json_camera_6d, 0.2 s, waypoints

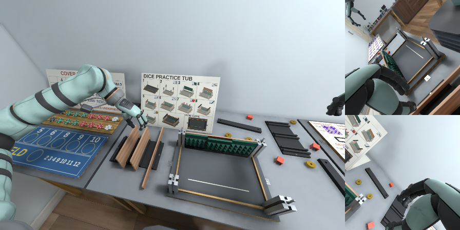R 393 9 261, 4 75 67, 19 -66 73, 40, tips 12 13 105, 20 66 105, 6 66 105. L -135 44 440, 3 74 67, -98 -11 17, 22, tips 13 -22 105, 20 -56 105, 6 -57 105. Base. Camera 516, -3 -74 -67
{"right": {"position": [0.393, 0.009, 0.261], "rotation": [-0.981, -0.102, 0.166, 0.191, -0.659, 0.727], "gripper": 0.040, "thumb": [0.012, 0.013, 0.105], "index": [0.020, 0.066, 0.105], "middle": [0.006, 0.066, 0.105]}, "left": {"position": [-0.135, 0.044, 0.440], "rotation": [-0.199, 0.658, -0.726, -0.980, -0.112, 0.167], "gripper": 0.022, "thumb": [0.013, -0.022, 0.105], "index": [0.020, -0.056, 0.105], "middle": [0.006, -0.057, 0.105]}, "base": [0.000, 0.000, 0.000]}

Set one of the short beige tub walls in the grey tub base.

{"right": {"position": [0.400, 0.011, 0.261], "rotation": [-0.981, -0.106, 0.163, 0.192, -0.659, 0.727], "gripper": 0.040, "thumb": [0.012, 0.012, 0.105], "index": [0.020, 0.066, 0.105], "middle": [0.006, 0.066, 0.105]}, "left": {"position": [-0.130, 0.043, 0.438], "rotation": [-0.192, 0.660, -0.727, -0.981, -0.111, 0.158], "gripper": 0.022, "thumb": [0.013, -0.022, 0.105], "index": [0.020, -0.056, 0.105], "middle": [0.006, -0.057, 0.105]}, "base": [-0.001, 0.014, 0.002]}
